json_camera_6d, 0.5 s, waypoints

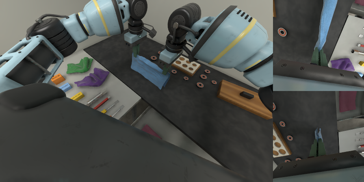R 141 -94 444, 1 55 84, -68 62 -40, 2. L -2 -209 520, 0 54 84, -69 61 -39, 3. Base. Head 23 57. Camera 1257, 0 -54 -84
{"right": {"position": [0.141, -0.094, 0.444], "rotation": [0.733, 0.566, -0.376, -0.680, 0.616, -0.399], "gripper": 0.002}, "left": {"position": [-0.002, -0.209, 0.520], "rotation": [0.724, 0.580, -0.374, -0.690, 0.611, -0.389], "gripper": 0.003}, "base": [0.000, 0.000, 0.000], "head": [0.400, 0.999]}

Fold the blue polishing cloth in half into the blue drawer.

{"right": {"position": [0.138, -0.090, 0.436], "rotation": [0.733, 0.565, -0.378, -0.680, 0.613, -0.403], "gripper": 0.000}, "left": {"position": [-0.005, -0.204, 0.513], "rotation": [0.725, 0.579, -0.375, -0.689, 0.609, -0.392], "gripper": 0.000}, "base": [0.000, 0.000, 0.000], "head": [0.400, 0.999]}
